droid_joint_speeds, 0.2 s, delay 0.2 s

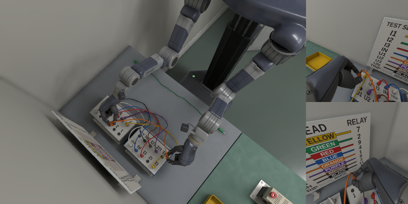R joints -7 58 6 61 -7 -65 59, 765 -138 199, 46 50 -73, 74 -67 0, 1, tips 16 35 124, 16 56 126, 6 46 62, -11 44 55, -22 42 50. L joints -13 49 17 82 -10 -73 52, 700 158 199, 47 -50 -73, -73 -69 0, 0, tips 15 -37 125, 16 -59 126, 7 -45 62, -10 -43 56, -22 -41 51. Torso joints 615. Base. Camera 765 182 1082, -22 -26 -94, -68 73 -5

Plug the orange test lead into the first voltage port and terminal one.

[-0.13, 0.09, -0.04, -0.31, -0.14, 0.21, 0.21, 1.00, 0.000, 0.000, 0.000, 0.001, 0.009, 0.004, 0.000, -0.005, -0.001, 0.000, 0.000, 0.000, -0.002, -0.005, 0.006, -0.21, 0.04, -0.09, -0.27, -0.24, 0.16, 0.31, 1.00, 0.000, 0.011, 0.005, 0.002, -0.005, 0.001, 0.000, 0.000, 0.000, 0.000, 0.000, 0.000, 0.000, 0.000, 0.000, 0.000, 0.000, 0.000, 0.00]
